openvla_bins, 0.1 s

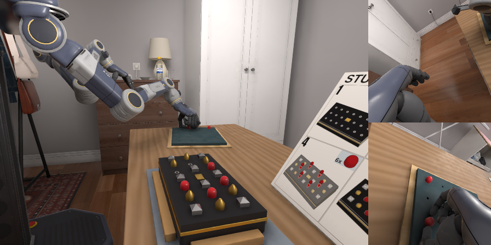R 22 36 981, 0 98 21, 94 7 -32, 12, tips 17 28 106, 17 66 107, 7 43 75, -9 40 66, -21 39 60. L -336 -175 1092, 1 98 20, -85 11 -51, 96, tips 15 12 123, 21 -106 124, 4 -106 125, -13 -107 122, -28 -104 102. Base. Camera 248, 0 -98 -21

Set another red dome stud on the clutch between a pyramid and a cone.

128 128 128 128 128 128 17 128 128 128 128 128 128 128 128 128 128 128 128 128 128 128 128 128 128 128 128 128 255 128 128 128 128 128 128 128 128 128 128 128 128 128 128 128 128 128 128
